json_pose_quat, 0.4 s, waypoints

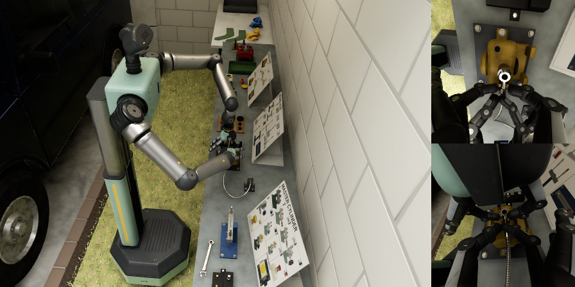R 493 127 115, 0 84 -54, 100 0 0, 0, tips 0 -11 144, 23 91 138, 0 3 145, -23 91 138. L 496 156 104, 4 -1 -100, 100 1 4, 14, tips 0 17 129, 23 -102 129, 0 -15 131, -23 -102 129. Base. Camera 491 -1292 1398, -4 76 -65, 100 7 3
{"right": {"position": [0.493, 0.127, 0.115], "rotation": [0.341, -0.619, -0.622, -0.339], "gripper": 0.000, "thumb": [0.000, -0.011, 0.144], "index": [0.023, 0.091, 0.138], "middle": [0.000, 0.003, 0.145], "ring": [-0.023, 0.091, 0.138]}, "left": {"position": [0.496, 0.156, 0.104], "rotation": [0.019, 0.704, 0.710, 0.013], "gripper": 0.014, "thumb": [0.000, 0.017, 0.129], "index": [0.023, -0.102, 0.129], "middle": [0.000, -0.015, 0.131], "ring": [-0.023, -0.102, 0.129]}, "base": [0.000, 0.000, 0.000]}

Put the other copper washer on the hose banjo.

{"right": {"position": [0.493, 0.126, 0.111], "rotation": [0.339, -0.621, -0.622, -0.336], "thumb": [0.000, -0.009, 0.143], "middle": [0.000, 0.002, 0.145]}, "left": {"position": [0.496, 0.165, 0.122], "thumb": [0.000, 0.016, 0.129], "ring": [-0.023, -0.102, 0.130]}}
